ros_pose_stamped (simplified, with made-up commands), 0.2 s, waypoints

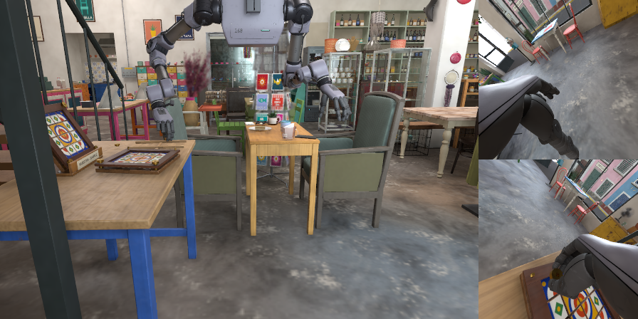R 189 -397 883, 1 -1 -100, 85 53 0, 19, tips 15 29 124, 22 62 125, 5 64 125, -12 43 55, -28 39 51. L 280 320 983, 0 0 -100, -86 -50 0, 96, tips 15 12 123, 26 -105 124, 5 -106 125, -16 -106 122, -40 -102 103. Base. Camera 1579 -94 1162, -96 2 -27, 2 100 -1
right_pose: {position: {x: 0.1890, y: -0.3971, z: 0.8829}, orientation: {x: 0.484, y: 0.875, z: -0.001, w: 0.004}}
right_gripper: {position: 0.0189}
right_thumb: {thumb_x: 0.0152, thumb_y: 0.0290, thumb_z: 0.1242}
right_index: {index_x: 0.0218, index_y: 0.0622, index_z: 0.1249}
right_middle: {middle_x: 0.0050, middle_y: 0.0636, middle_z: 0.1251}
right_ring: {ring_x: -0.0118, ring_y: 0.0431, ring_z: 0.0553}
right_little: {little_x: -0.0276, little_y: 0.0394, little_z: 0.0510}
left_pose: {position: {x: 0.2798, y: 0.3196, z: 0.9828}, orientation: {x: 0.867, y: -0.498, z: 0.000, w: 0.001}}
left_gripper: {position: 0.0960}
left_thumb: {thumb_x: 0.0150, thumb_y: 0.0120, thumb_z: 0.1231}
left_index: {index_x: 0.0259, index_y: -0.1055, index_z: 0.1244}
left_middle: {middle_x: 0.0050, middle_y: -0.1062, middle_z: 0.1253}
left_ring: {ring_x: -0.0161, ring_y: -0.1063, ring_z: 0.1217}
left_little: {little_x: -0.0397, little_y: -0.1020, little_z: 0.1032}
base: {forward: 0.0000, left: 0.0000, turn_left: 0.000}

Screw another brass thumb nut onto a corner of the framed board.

right_pose: {position: {x: 0.1826, y: -0.3831, z: 0.8829}, orientation: {x: 0.165, y: 0.986, z: -0.002, w: 0.001}}
right_gripper: {position: 0.0039}
right_thumb: {thumb_x: 0.0162, thumb_y: 0.0426, thumb_z: 0.1203}
right_index: {index_x: 0.0218, index_y: 0.0565, index_z: 0.1231}
right_middle: {middle_x: 0.0050, middle_y: 0.0567, middle_z: 0.1225}
right_ring: {ring_x: -0.0117, ring_y: 0.0432, ring_z: 0.0552}
right_little: {little_x: -0.0271, little_y: 0.0385, little_z: 0.0516}
left_pose: {position: {x: 0.2798, y: 0.3199, z: 0.9839}, orientation: {x: 0.867, y: -0.498, z: 0.001, w: 0.001}}
left_index: {index_x: 0.0259, index_y: -0.1054, index_z: 0.1244}
base: {forward: 0.0005, left: -0.0003, turn_left: 0.000}
